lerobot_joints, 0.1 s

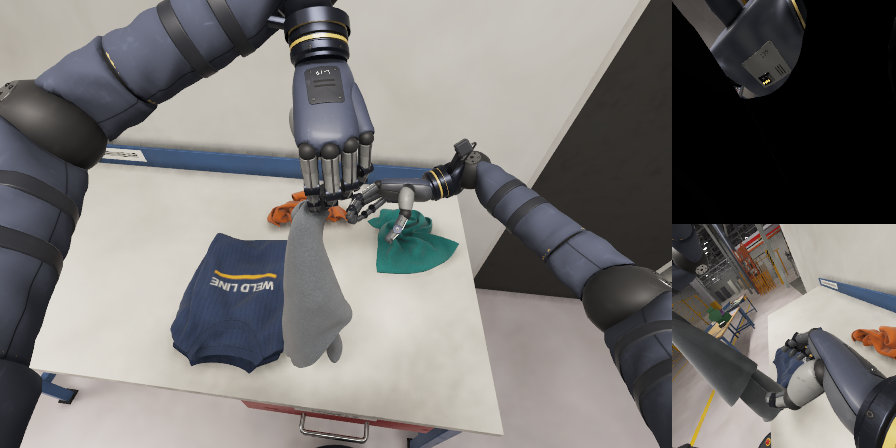R joints 60 24 -62 59 131 -80 -16, 518 -20 1163, -78 47 -41, 51 86 3, 71, tips 15 4 124, 21 90 125, 4 90 125, -13 90 122, -27 90 109. L joints 95 22 -70 88 137 -111 -81, 394 55 1353, -4 -1 -100, 96 26 -5, 0, tips 22 -44 122, 21 -61 127, 4 -52 124, -12 -50 122, -27 -53 110. Torso joints 895. Base. Head 6 49. Camera 128 8 1604, 66 7 -75, 10 -100 0
{"right_j1.pos": 60.1, "right_j2.pos": 23.5, "right_j3.pos": -62.2, "right_j4.pos": 58.8, "right_j5.pos": 131.5, "right_j6.pos": -80.1, "right_j7.pos": -15.7, "right_grip.pos": 74, "right_thumb_x.pos": 15.2, "right_thumb_y.pos": 4.2, "right_thumb_z.pos": 124.1, "right_index_x.pos": 20.8, "right_index_y.pos": 89.8, "right_index_z.pos": 125.3, "right_middle_x.pos": 3.7, "right_middle_y.pos": 89.9, "right_middle_z.pos": 125.2, "right_ring_x.pos": -12.9, "right_ring_y.pos": 90.3, "right_ring_z.pos": 121.5, "right_little_x.pos": -27.1, "right_little_y.pos": 89.6, "right_little_z.pos": 109.0, "left_j1.pos": 94.8, "left_j2.pos": 21.7, "left_j3.pos": -70.3, "left_j4.pos": 88.4, "left_j5.pos": 136.7, "left_j6.pos": -110.6, "left_j7.pos": -80.6, "left_grip.pos": 0, "left_thumb_x.pos": 22.0, "left_thumb_y.pos": -43.7, "left_thumb_z.pos": 122.5, "left_index_x.pos": 21.4, "left_index_y.pos": -60.8, "left_index_z.pos": 126.8, "left_middle_x.pos": 4.0, "left_middle_y.pos": -52.4, "left_middle_z.pos": 123.9, "left_ring_x.pos": -12.3, "left_ring_y.pos": -50.2, "left_ring_z.pos": 121.6, "left_little_x.pos": -27.4, "left_little_y.pos": -52.5, "left_little_z.pos": 109.6, "t1.pos": 895.1, "forward.pos": 0.0, "left.pos": 0.0, "turn_left.pos": 0.0, "pan.pos": 5.7, "tilt.pos": 48.7}

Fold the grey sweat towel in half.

{"right_j1.pos": 62.8, "right_j2.pos": 19.3, "right_j3.pos": -64.1, "right_j4.pos": 55.6, "right_j5.pos": 130.2, "right_j6.pos": -82.9, "right_j7.pos": -18.7, "right_grip.pos": 76, "right_thumb_x.pos": 15.2, "right_thumb_y.pos": 3.0, "right_thumb_z.pos": 124.1, "right_index_x.pos": 20.9, "right_index_y.pos": 90.4, "right_index_z.pos": 125.3, "right_middle_x.pos": 3.7, "right_middle_y.pos": 89.7, "right_middle_z.pos": 125.2, "right_ring_x.pos": -12.8, "right_ring_y.pos": 90.2, "right_ring_z.pos": 121.5, "right_little_x.pos": -27.5, "right_little_y.pos": 91.8, "right_little_z.pos": 108.1, "left_j1.pos": 94.8, "left_j2.pos": 21.7, "left_j3.pos": -70.3, "left_j4.pos": 88.3, "left_j5.pos": 136.8, "left_j6.pos": -110.7, "left_j7.pos": -80.6, "left_grip.pos": 0, "left_thumb_x.pos": 17.5, "left_thumb_y.pos": -58.0, "left_thumb_z.pos": 116.2, "left_index_x.pos": 19.8, "left_index_y.pos": -44.7, "left_index_z.pos": 120.7, "left_middle_x.pos": 4.4, "left_middle_y.pos": -50.1, "left_middle_z.pos": 122.7, "left_ring_x.pos": -12.3, "left_ring_y.pos": -50.4, "left_ring_z.pos": 121.6, "left_little_x.pos": -27.3, "left_little_y.pos": -52.9, "left_little_z.pos": 109.6, "t1.pos": 895.0, "forward.pos": 0.0, "left.pos": 0.0, "turn_left.pos": 0.0, "pan.pos": 5.6, "tilt.pos": 48.7}
